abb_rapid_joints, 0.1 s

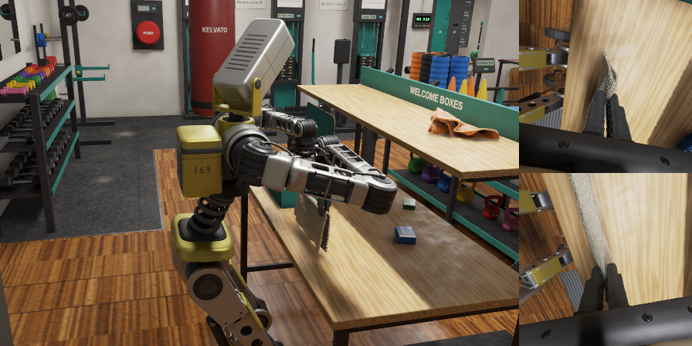R joints 77 22 -82 122 -99 99 8, 308 -33 150, 0 0 -100, 100 0 0, 8. L joints 75 55 -79 134 83 -95 -12, 310 177 151, 0 0 -100, 100 0 0, 5. Torso joints 385. Base. Camera -219 -1322 750, 23 92 -33, 97 -24 2
T_ROB_R: MoveAbsJ [76.9,22.4,-81.9,121.7,-99.0,98.9,7.8], vmax, fine, tool0;
T_ROB_R: g_MoveTo 7.8;
T_ROB_L: MoveAbsJ [75.4,54.8,-78.8,134.3,83.5,-95.2,-11.6], vmax, fine, tool0;
T_ROB_L: g_MoveTo 5.0;
Set_torso [385.3];
Set_base [0.0,0.0,0.0];

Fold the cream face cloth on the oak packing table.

T_ROB_R: MoveAbsJ [75.4,23.5,-82.9,121.2,-100.4,97.8,6.3], vmax, fine, tool0;
T_ROB_R: g_MoveTo 2.8;
T_ROB_L: MoveAbsJ [73.7,53.9,-80.2,133.2,81.4,-94.2,-11.8], vmax, fine, tool0;
T_ROB_L: g_MoveTo 2.6;
